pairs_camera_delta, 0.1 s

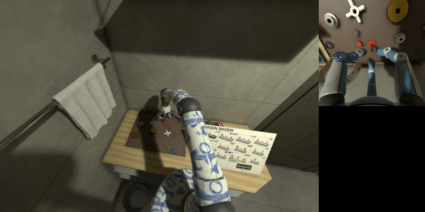R 43 94 939, -1 71 70, -74 -48 48, 29, tips 0 -22 147, 20 12 146, -19 11 146. Base. Camera 834, 0 -71 -71

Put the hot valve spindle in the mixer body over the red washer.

position x=+0 y=+0 z=+2 rotation rx=+0.1 ry=+0.0 rz=+0.0 grip=-1 thumb thumb_x=+0 thumb_y=+0 thumb_z=+0 index index_x=+0 index_y=+0 index_z=+0 middle middle_x=+0 middle_y=+0 middle_z=+0 | base forward=+0 left=+0 turn_left=+0.0
